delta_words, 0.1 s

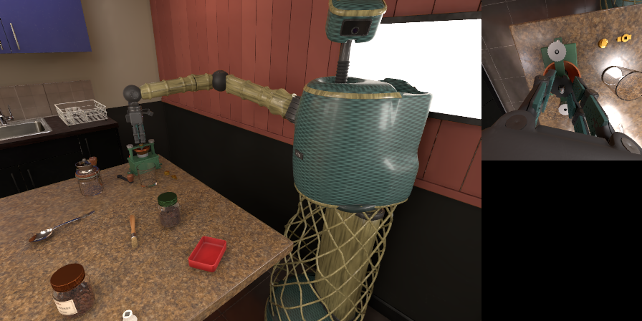R -534 458 1290, 0 100 0, 30 0 -96, 33. Base. Camera 637, 0 41 91, 100 0 0

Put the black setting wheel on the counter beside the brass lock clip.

R up 11 tipaway 0 close 32 B500500500
